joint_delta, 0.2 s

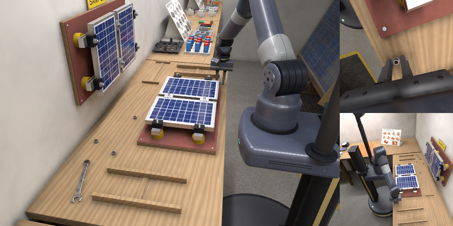R joints 65 52 83 0 45 26, 268 -442 14, 0 0 -100, 100 -2 0, 22. Torso joints 533. Base. Camera 258 873 604, 17 -84 -52, -98 -21 1

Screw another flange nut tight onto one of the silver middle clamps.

R500500500500500502478 B500500500
